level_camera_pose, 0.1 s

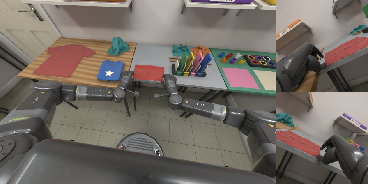R 177 521 434, -10 69 71, 10 -71 70, 11, tips 15 28 124, 15 65 125, 7 43 74, -10 41 66, -21 39 59. L -42 521 464, 26 70 67, -10 71 -70, 10, tips 15 -29 124, 15 -65 125, 7 -44 74, -10 -40 66, -21 -39 60. Base. Head 8 54. Camera 556, -1 85 53, 100 1 0
R544630359490569571510429570011t500500500i500500500m500500500r500500500l500500500 L490630366526570567490571430010t500500500i500500500m500500500r500500500l500500500 B500500500 E500500

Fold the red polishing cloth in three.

R544630357490569572510429570011i499500500m499500499 L489630365526570567490571430011t500501500m500500499
